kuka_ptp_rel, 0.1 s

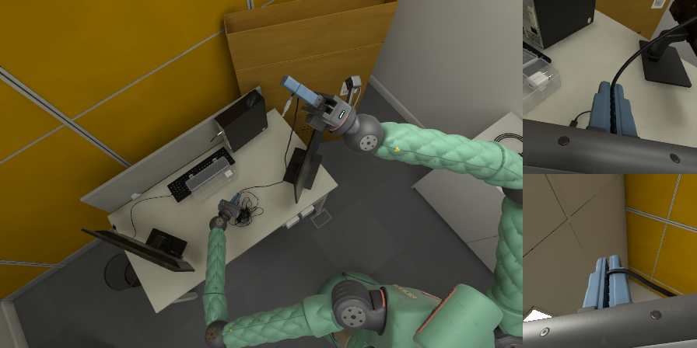R joints 132 -10 -71 71 -14 -20 19, 473 535 1301, 14 81 57, 52 43 -74, 3. L joints 123 124 -139 99 136 -28 -78, 491 811 211, 88 -24 -42, -26 -97 0, 3. Torso joints 827. Camera 108 476 1830, 31 14 -94, 19 -98 -8

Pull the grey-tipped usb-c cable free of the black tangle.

R: GRIP(0.0)
L: PTP_REL {A1 4.19, A2 2.64, A3 -0.62, A4 -1.16, A5 1.29, A6 -2.71, A7 -3.17}
L: GRIP(0.0)
